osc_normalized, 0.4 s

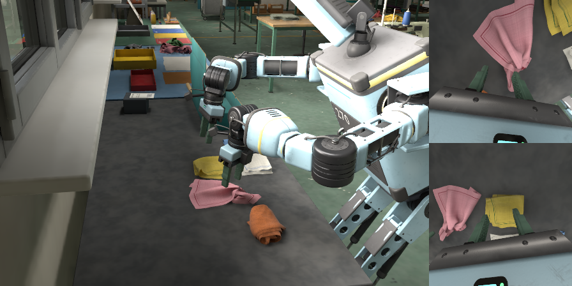R 567 -133 133, 18 3 -98, 17 -98 0, 52. L 526 106 91, 11 -13 -99, -76 -65 0, 52. Base. Camera 792 1245 710, -17 -90 -40, -98 18 2

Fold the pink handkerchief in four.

[0.000, 0.000, 0.000, 0.000, 0.000, 0.000, 0.06, 0.157, 0.013, 0.004, 0.021, 0.021, -0.357, 0.06, 0.000, 0.000, 0.000]
